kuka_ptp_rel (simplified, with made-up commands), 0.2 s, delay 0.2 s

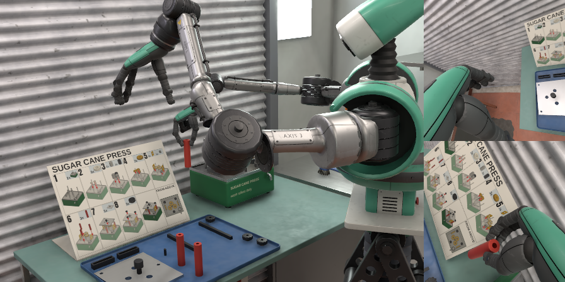R joints 77 51 -70 77 70 -62 18, 623 -292 280, -1 1 -100, 99 14 0, 13, tips 15 30 124, 24 60 125, 6 58 125, -10 43 56, -22 42 51. L joints 89 41 -44 95 62 -109 38, 504 207 526, 0 0 -100, -100 0 0, 96, tips 15 12 123, 21 -106 124, 4 -106 125, -13 -107 122, -28 -104 102. Torso joints 447. Base. Camera -28 1253 739, 33 -91 -26, -94 -33 -4

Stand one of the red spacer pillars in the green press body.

R: PTP_REL {A1 3.13, A2 0.78, A3 -1.47, A4 -6.17, A5 1.72, A6 -0.22, A7 -1.78}
R: GRIP(0.0)
